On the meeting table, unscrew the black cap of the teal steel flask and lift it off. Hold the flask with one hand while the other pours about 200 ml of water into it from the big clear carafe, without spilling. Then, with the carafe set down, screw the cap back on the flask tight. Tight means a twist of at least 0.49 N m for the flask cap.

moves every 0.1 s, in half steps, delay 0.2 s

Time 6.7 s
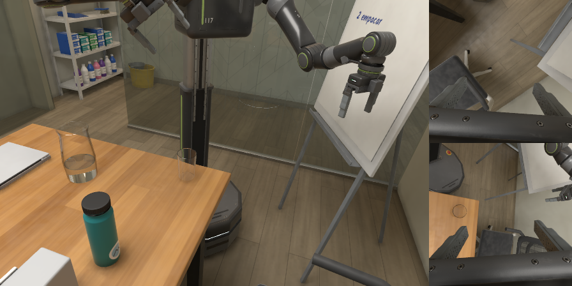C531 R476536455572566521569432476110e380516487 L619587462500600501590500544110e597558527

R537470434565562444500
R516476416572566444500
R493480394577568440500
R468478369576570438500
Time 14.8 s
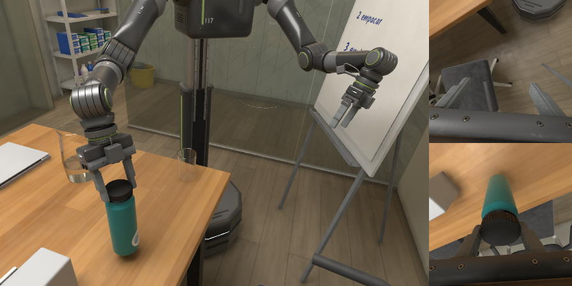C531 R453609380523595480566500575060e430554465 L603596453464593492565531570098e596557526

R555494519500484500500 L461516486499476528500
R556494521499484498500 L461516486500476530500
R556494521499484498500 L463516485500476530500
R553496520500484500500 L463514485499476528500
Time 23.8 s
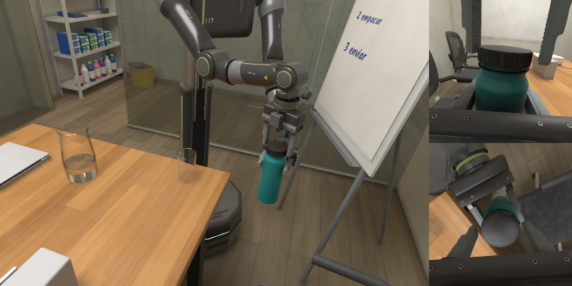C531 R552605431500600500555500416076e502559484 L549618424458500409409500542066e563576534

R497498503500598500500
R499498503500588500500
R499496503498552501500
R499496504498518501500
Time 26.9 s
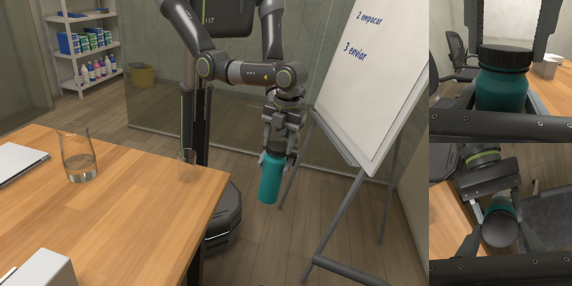C531 R552604431501600500587499450061e502559484 L549618424458500409409500542066e563576534

R499494503501396502500
R497494503501396502500
R497494503500396500500
R497494503501398502500
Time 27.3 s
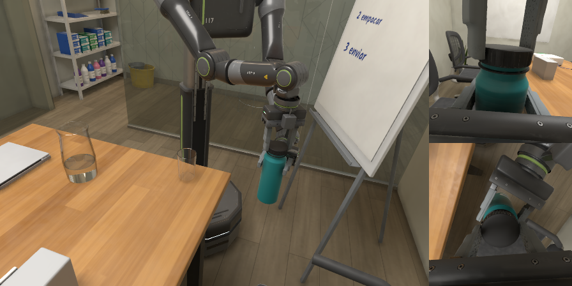C531 R553604431500600500596500527061e502559484 L549618424458500409409499542066e563576534

R499494503499396503500
R499494503499396503500
R499494503499396503500
R499494503498396501500
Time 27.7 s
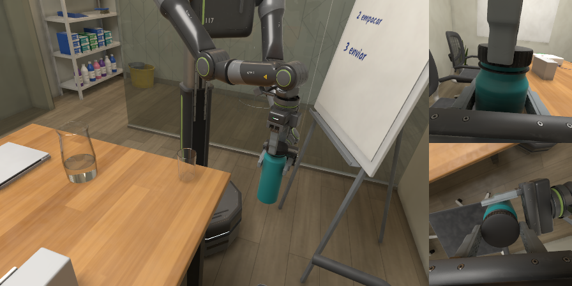C531 R552604431501600500548499588061e502559484 L549618424458500409409499542066e563576534

R499494503498396501500
R499492503498396501500
R499492503498396501500
R499492503498396501500
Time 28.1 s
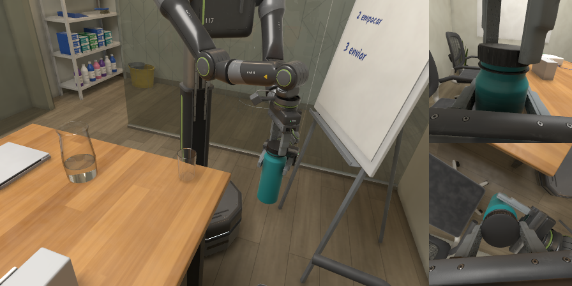C531 R552604431500600501462500593061e502558484 L549618424458500409409500542066e563576534

R499494503498396501500
R499492503500398500500
R499492503500396500500
R499492504500396500500
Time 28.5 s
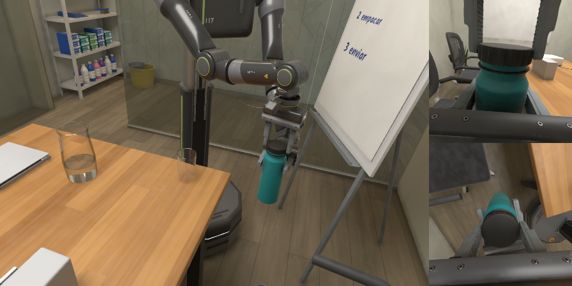C531 R552604431500600500412500547061e502558484 L549618424458500409409500542066e563576534

R498498505500404500500
R497498503499440498500
hold
R497498503500498500500
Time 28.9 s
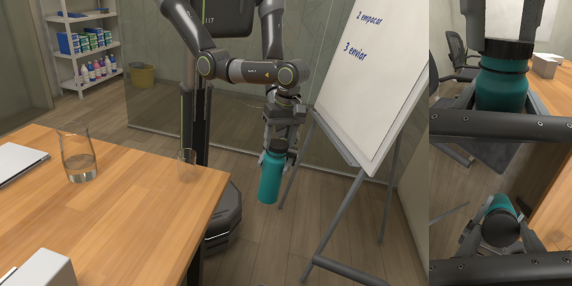C531 R553603431500600500404500472061e502558484 L549618424458500409409500542066e563576534

hold
hold
R499492504
R499482504
R499472503
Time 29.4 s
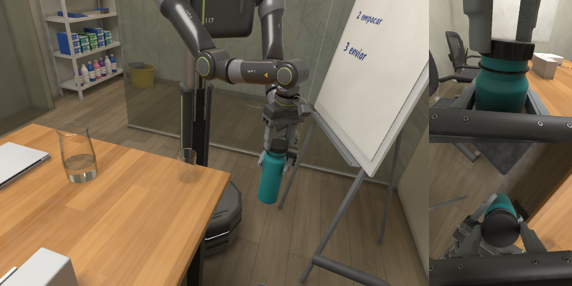C531 R552603431500600500407500464061e502558484 L549618424458500409409500542066e563576534

R497468503
R499472503500504500500
R498478501500512500500
R492482488500518500500
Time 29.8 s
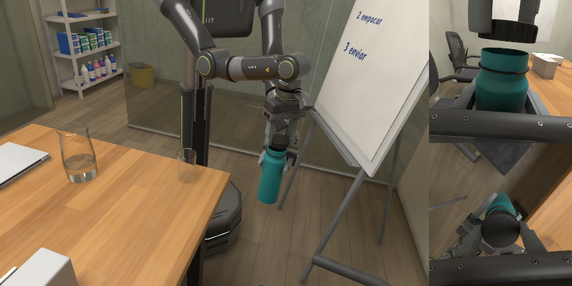C531 R552598431500600500407500464061e502557483 L549618424458500409409500542066e563576534

R481486477500524500500
R469494471500530500500
R457504468500534500500
R444512473498536501500
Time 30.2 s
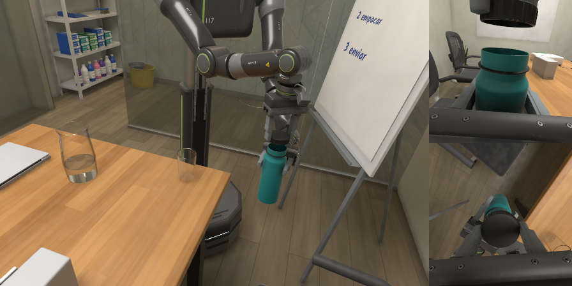C531 R550594427500600500402500479061e500555479 L549618424458500409409500542066e563576534

R438520479498536501500
R435528489500536500500
R432534494499536498500
R428538499500536500500
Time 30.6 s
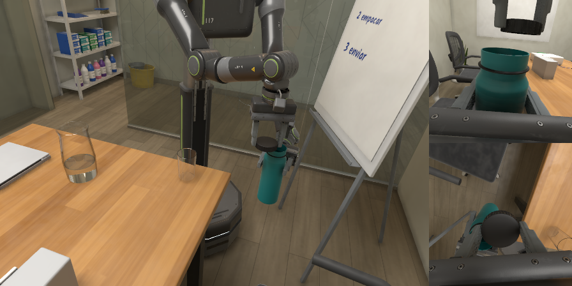C531 R540597421500600500400500504061e494558477 L549618424458500409409500542066e563576534

R428540506500536500500
R425540511500536500500
R422540514500536500500
R422540519500534500500
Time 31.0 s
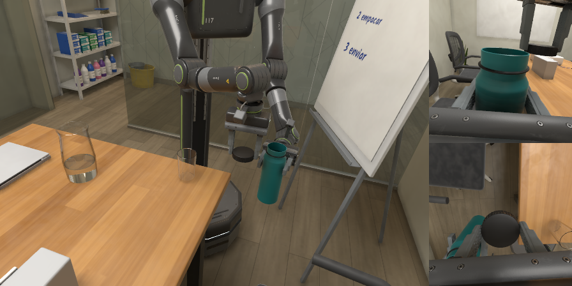C531 R522607420501600500406501535061e479569480 L549618424458500409409500542066e563576534

R422540520500534500500
R422540520500536500500
R421540523500536500500
R421540523502536499500
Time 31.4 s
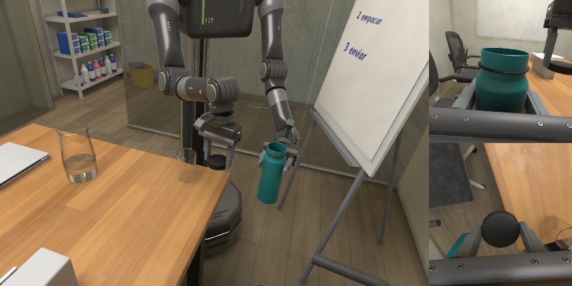C531 R507615423501600500417501556061e469576484 L549618424458500409409500542066e563576534

R421540523501536502500
R420540526501536502500
R420538526500536500500
R422538525500536500500
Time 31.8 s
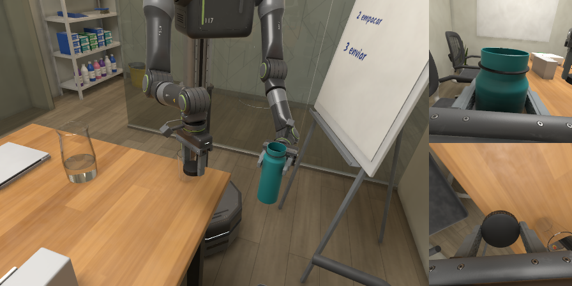C531 R487626427500600500439500579061e450582492 L549618424458500409409500542066e563576534

R422540527500536500500
R422538527500536500500
R422538527501536502500
R422538527501536502500
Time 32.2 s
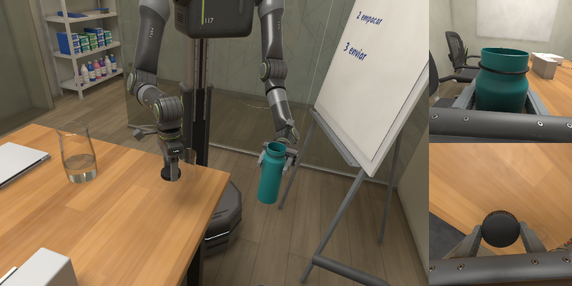C531 R471634432501600500460500592061e438584498 L549618424458500409409500542066e563576534

R424538526498536501500
R426540525498534501500
R430540524500534500500
R438540522500534500500
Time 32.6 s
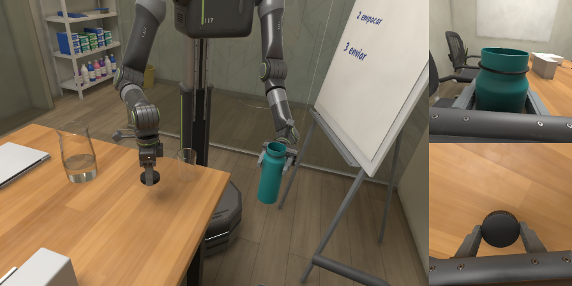C531 R454643436500600500487500599061e425583504 L549618424458500409409500542066e563576534

R443540520501532502500
R457540517500528500500
R472536512498524501500
R488530508498516501500
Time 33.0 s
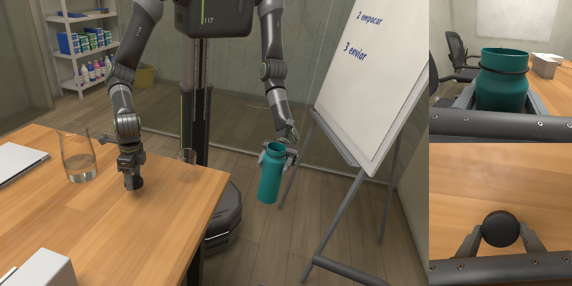C531 R438654441500600501516499599061e416582509 L549618424458500409409500542066e563576534

R499524504500510500500
R501518502500506500500
R501512502
R501506504
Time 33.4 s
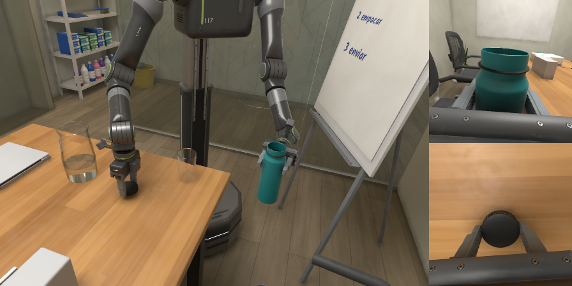C531 R435661442500600500527500596061e418582509 L549618424458500409409500542066e563576534

hold
hold
hold
R501500502500500500523
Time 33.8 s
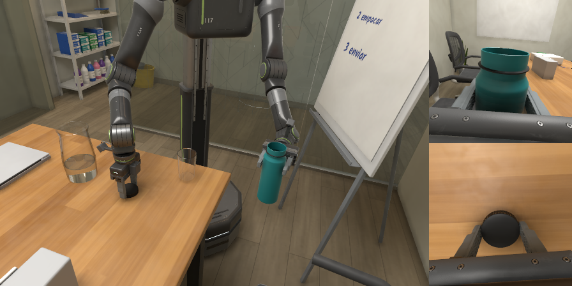C531 R435662442500600500528500596061e418583509 L549618424458500409409500542066e563576534

hold
hold
hold
hold
hold
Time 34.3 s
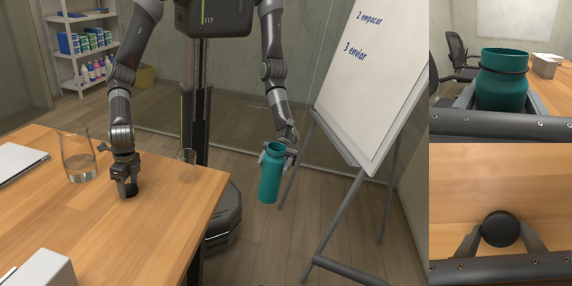C531 R435662442500600501528499596078e418583509 L549618424458500409409500542066e563576534

R501486504
R501466504
R501446502500500500526
R501430502
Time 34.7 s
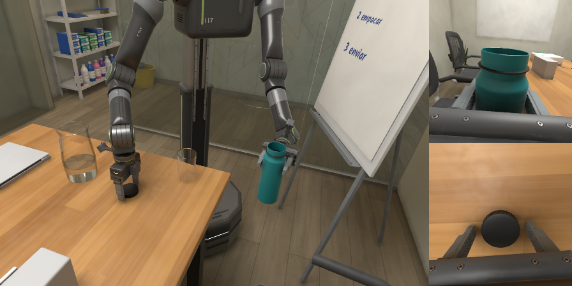C531 R436661442500600500528500596084e418582510 L549618424458500409409500542066e563576534

R501428504
R501434504
R499454503
R501480502
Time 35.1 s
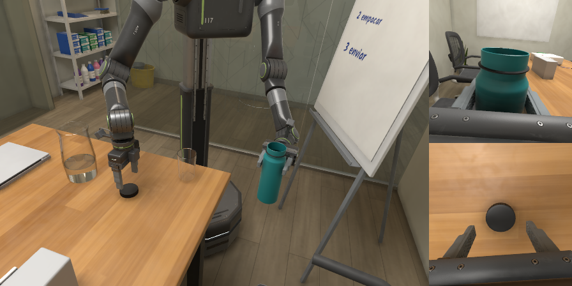C531 R436648442500600500528500596084e411580510 L549618424458500409409500542066e563576534

hold
R501498502
hold
hold
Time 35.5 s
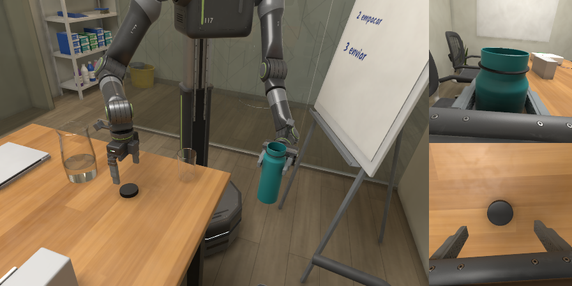C531 R436642442500600500528500596110e409578510 L549618424458500409409500542066e563576534

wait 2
R505500502497504499500
R513502500496508495500
R523506498492514490500
R531508498490520484500
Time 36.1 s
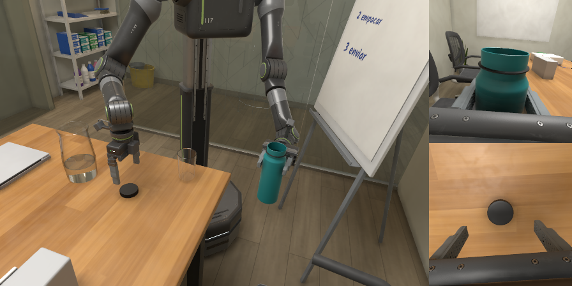C531 R437642442502600499530500595110e409578511 L549618424458500409409500542066e563576534

R537510498489526481500
R545510495488532477500
R552510492486538471500
R556506491486544465500
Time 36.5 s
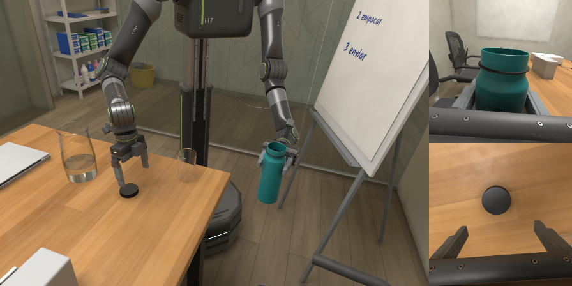C531 R443645441513599491546502589110e409579513 L549618424458500409409500542066e563576534

R558500491488550460500
R557494489489556455500
R559486486491562448500
R552480486494566441500
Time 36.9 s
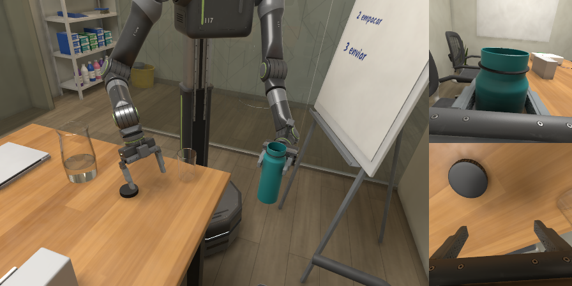C531 R456646438534590474574492567110e411582519 L549618424458500409409500542066e563576534

R543472485497570436500
R533464484497572431500
R520458485500574426500
R504452486500574422500
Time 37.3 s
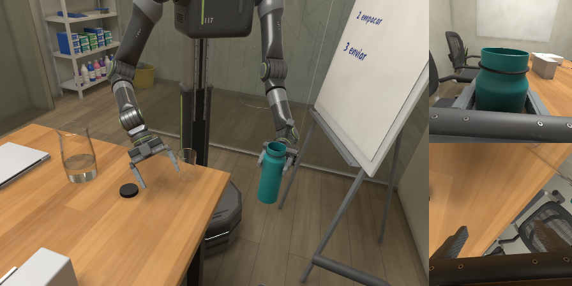C531 R467640434551566445584449518110e413585531 L549618424458500409409500542066e563576533

R486450490501574417500
R469452496500574415500
R453452504498572414500
R438454511495572413500
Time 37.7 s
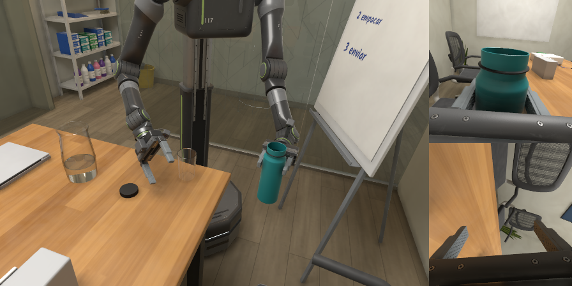C531 R466632431546540421545412482110e415586539 L549618424458500409409500542066e563576533

R424460520492568414500
R416466531488566415500
R409474542483564419500
R408480553480562424500
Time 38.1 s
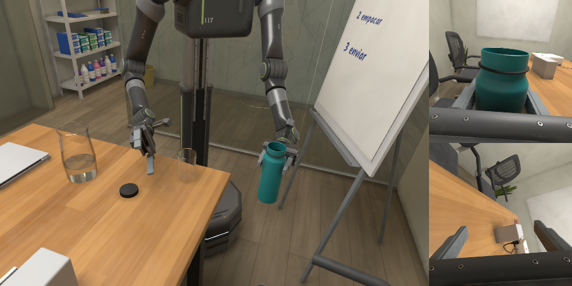C531 R448622435511514402461410483110e419586553 L549618424458500409409500542066e563575533

R410486563476560430500
R412490570474556437500
R418494575473552446500
R427496576473548452500
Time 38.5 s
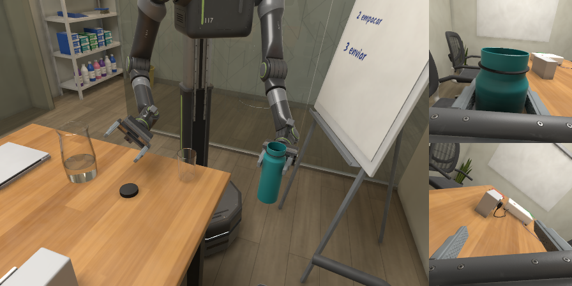C531 R430620446475504403422440518110e422586560 L549618424458500409409500542066e563575533

R436498577474544460500
R447498573474540467500
R457500566476536472500
R465500559480530479500
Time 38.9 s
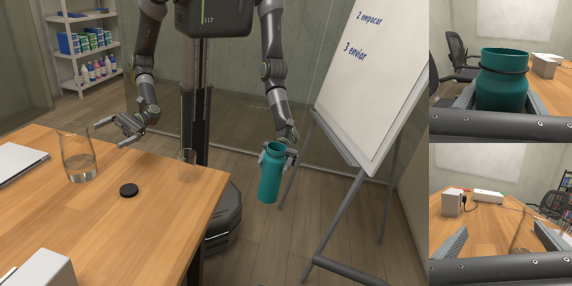C531 R414619462443501418420476555110e425584568 L549618424458500409409500542066e563575533

R473500550484524484500
R481498538488518489500
R488498525492510494500
R494498515495506498500
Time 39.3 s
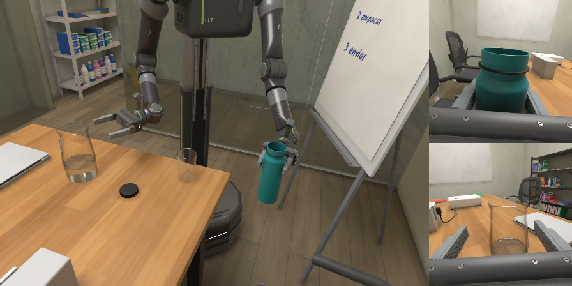C531 R406620474427500432432497573110e427583572 L549618424458500409409500542066e563575533

hold
R503498501500500500500
hold
hold
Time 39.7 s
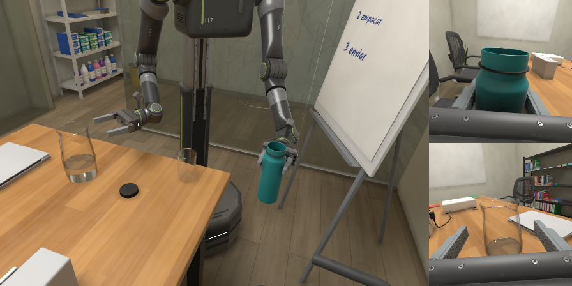C531 R405620476425500434434500575110e427583573 L549618424458500409409500542066e563575533

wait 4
R490514495
R478528484
R463532473
R452532466
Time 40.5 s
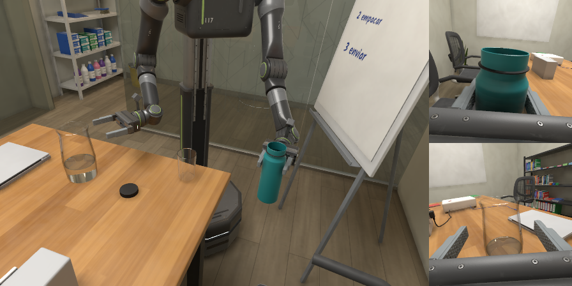C531 R404622475425500434434500575110e427583572 L549618424458500409409500542066e563575533

R448520461
R448508459
R453500463
R462498469
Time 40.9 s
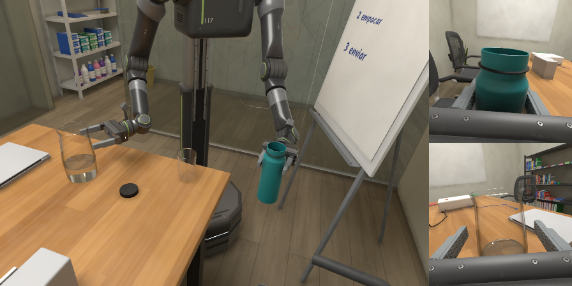C531 R393628466425500434434500575110e420585561 L549618424458500409409500542066e563575533

R471498476
R480496484
R489498493
hold
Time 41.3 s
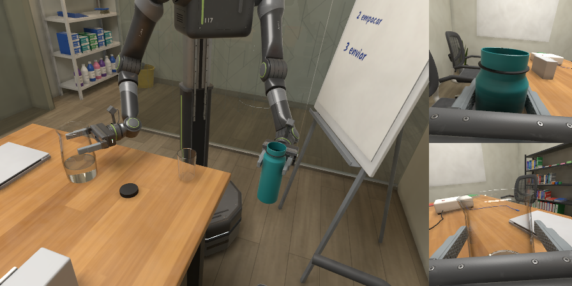C531 R385628458425500434434500575110e413584552 L549618424458500409409500542066e563575533

hold
R501496504500500500460
R501498504500500500460
R501498504500500500460
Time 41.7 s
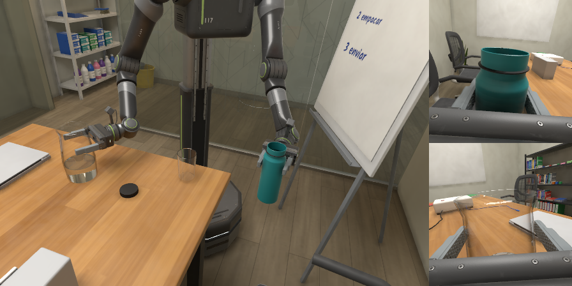C531 R384628458425500434434500575110e413584551 L549618424458500409409500542066e563575533

hold
R501498502500500500460
R499498504500500500490
R499498504498500501490
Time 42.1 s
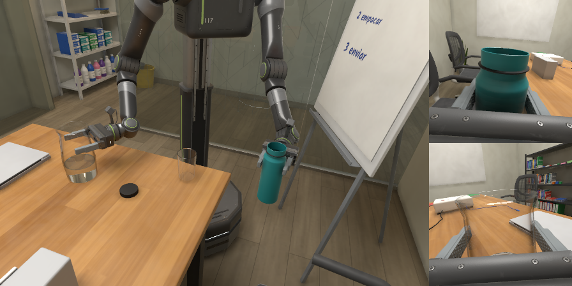C531 R384628458425500434434500575099e412583552 L549618424458500409409500542066e563575533

R499498504498500501490
hold
hold
hold
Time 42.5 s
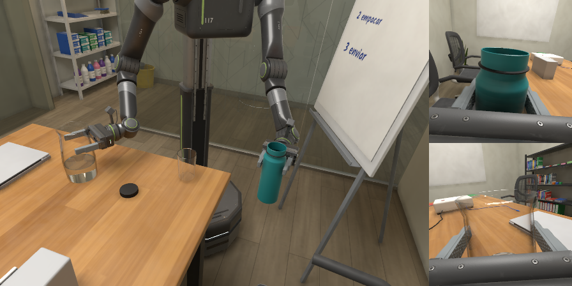C531 R384628458425500434434500575099e413584552 L549618424458500409409500542066e563575533

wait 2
R499490504 L494490502500504500500
R501478504500498500500 L488484502500508500500
R509460497500494500500 L481474500497514499500
R519444493498490501500 L477470502497518499500
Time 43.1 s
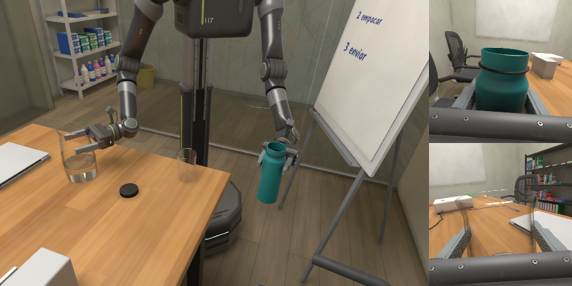C531 R384628458425500434434500575099e412583552 L548618424457500410410500543066e563575533

R536430488496486501500 L475464500499520498500
R550424480496484501500 L471462502499522498500
R561424475499484503500 L466460501501524496500
R567426473499484504500 L466458501501524496500
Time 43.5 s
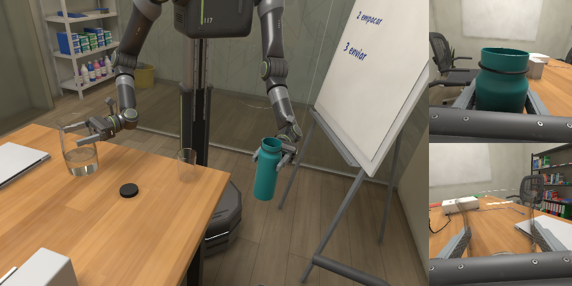C531 R390616456431501428428500569099e408580558 L542611423444501417417502556066e564573530

R571426471499484504500 L467458503501522497500
R573426473500482506500 L468458505501522497500
R577426471501480510500 L466456505501524496500
R577428471505482513500 L466454505501524496500
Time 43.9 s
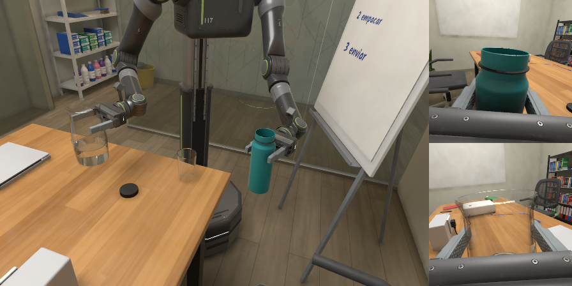C531 R405600449440501420420497560099e410581559 L535604422430504429429503570066e563570527

R579428471505482515500 L467456507501524496500
R579428473507482519500 L465454510501524496500
R579428473507480525500 L466454512502522495500
R578430473508480529500 L466454512502522495500
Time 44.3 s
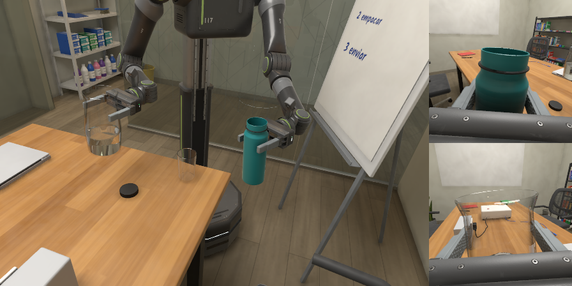C531 R422586443452500412413486548099e417584557 L527595422418507443443504582066e563566522

R576432476509482531500 L466452512502522495500
R577434478509482531500 L467450514502522495500
R577436478507482532500 L467450514502524495500
R575438478507482532500 L467450516502524493500
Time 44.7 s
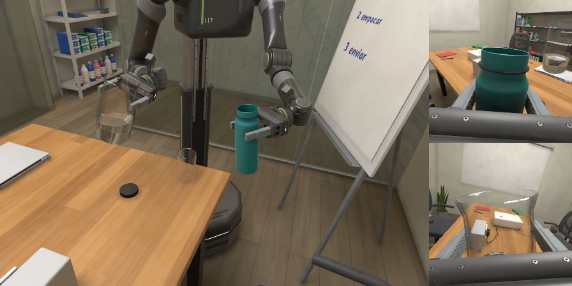C531 R437573438463497407412468536099e424588553 L520586423411511456456504590066e562562519

R573440479507484532500 L466450518502522493500
R574442481507484533500 L466450518504522492500
R571444484505484532500 L469450519504522492500
R567448485504484530500 L470452519502520493500
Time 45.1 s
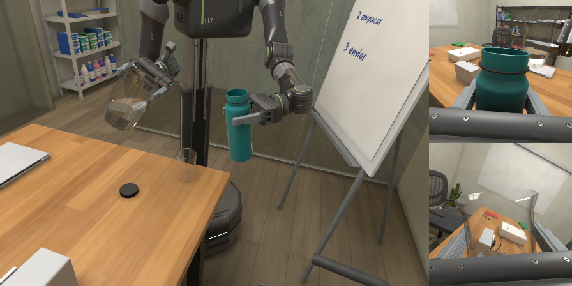C531 R455559431477496403420444521099e439593543 L511575426405517475475503597066e560553512

R561454487505486528500 L475458519502516495500
R556456489505488526500 L479464518502514495500
R552460491502488525500 L484472516501510497500
R548462492502488525500 L490480514499508498500
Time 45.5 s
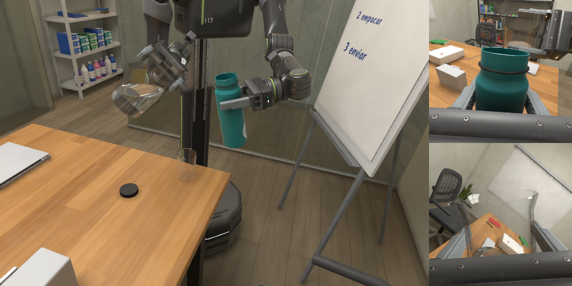C531 R468550428487497401429430511099e448594537 L506567428403522488488501599066e558547508

R544466493504490524500 L495488510499504498500
R542466494503490522500
R539470495500490519500
R533474497500492517500
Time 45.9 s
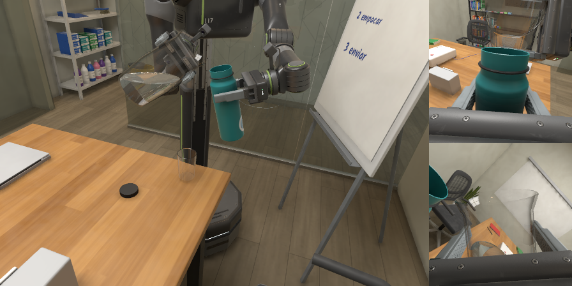C531 R480542425497499400442418503099e459593527 L503563429403524494494501600066e557543506

R527478499501494515500
R522480501502496512500
R514486504501496508500
R510490503498498507500
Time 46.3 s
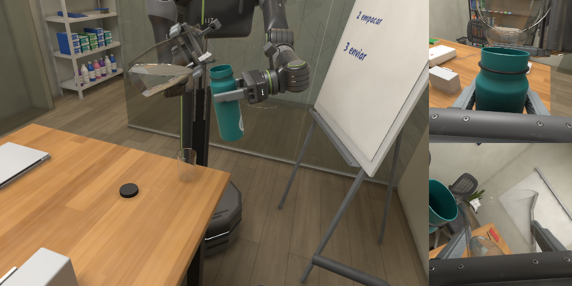C531 R486538423503500400450413499099e464592524 L503563429403524494494501600066e557543506

hold
R502492506499500504500
R502494506
hold
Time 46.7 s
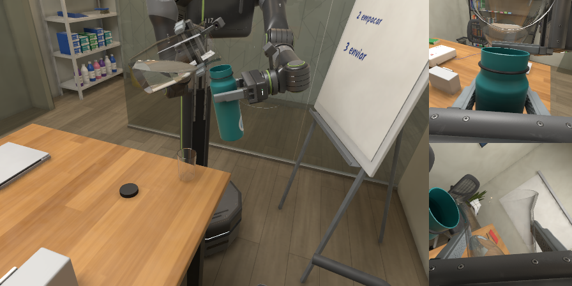C531 R488537423504500400453412498099e466592522 L503563429403524494494501600066e557543506

hold
hold
hold
hold
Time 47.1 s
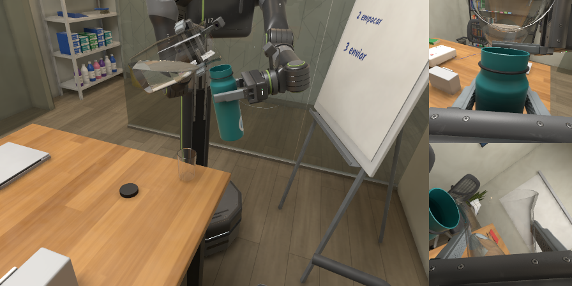C531 R488537423504501400453412498099e466592522 L503563429403524494494501600066e557543506

R501494508
hold
hold
hold
